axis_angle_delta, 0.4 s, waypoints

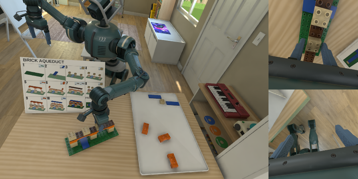R 359 -211 1075, 0 0 -100, 0 -100 0, 110. L 573 357 889, -1 -1 -100, -55 -83 1, 42. Base. Camera 923 599 1526, -72 -22 -66, -42 89 17

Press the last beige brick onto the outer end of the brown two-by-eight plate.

right position: 0.0 0.0 0.0
left position: -2.8 1.5 3.4; rotation: -0.03 -0.03 -1.00 2.1
base: 0.0 0.0 0.0
